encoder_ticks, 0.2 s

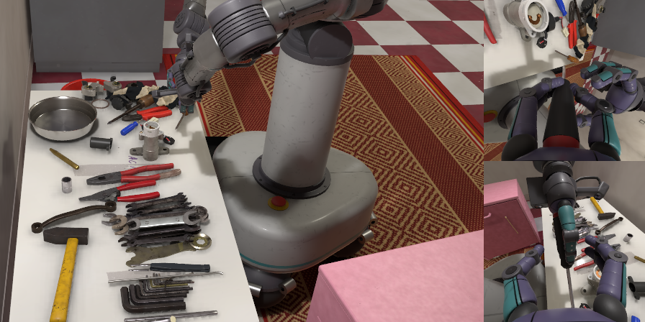R joints 55 43 75 106 16 -6 -57, 266 5 180, 16 91 -38, 98 -17 0, 47, tips 0 -29 96, 8 29 97, -8 29 97. L joints 85 27 44 101 -9 -9 78, 272 11 157, -7 -72 -69, 4 -69 72, 8, tips 0 11 95, 8 -6 94, -8 -12 96. Torso joints 15. Camera 475 1153 838, -24 -78 -58, -97 21 11
2671,2541,2900,3250,2225,1974,1401,47,0,-29,96,8,29,97,-8,29,97,3014,2360,2551,3192,1942,1942,2939,8,0,11,95,8,-6,94,-8,-12,96,15

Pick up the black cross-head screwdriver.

2728,2618,2850,3298,2228,1936,1428,66,0,-41,96,8,40,97,-8,40,97,3150,2243,2449,3236,2026,2029,3057,0,0,-7,86,8,1,91,-8,6,88,15
